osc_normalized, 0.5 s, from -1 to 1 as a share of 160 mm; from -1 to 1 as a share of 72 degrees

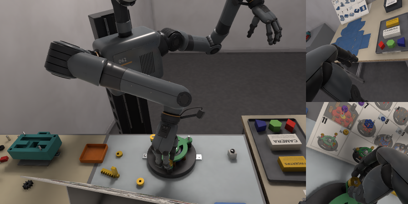R 536 -126 77, 1 1 -100, 43 -90 0, 17, tips 18 32 123, 25 66 125, 6 64 124, -14 43 56. L 371 504 281, 0 0 -100, -100 0 0, 96, tips 17 13 122, 29 -106 123, 6 -107 125, -18 -107 121. Base. Camera 941 -356 663, -73 36 -58, 52 85 -12

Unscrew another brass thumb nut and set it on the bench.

[0.001, -0.004, 0.004, -0.008, -0.005, 0.803, 0.96, -0.007, -0.030, 0.015, 0.000, 0.009, 0.005, 0.000, -0.008, -0.004, 0.000, 0.000, 0.000, 0.000, 0.000, 0.000, 0.000, 0.000, 0.000, -1.00, 0.000, 0.000, 0.000, 0.000, 0.000, 0.000, 0.000, 0.000, 0.000, 0.000, 0.000, 0.000, 0.000, 0.000, 0.000]
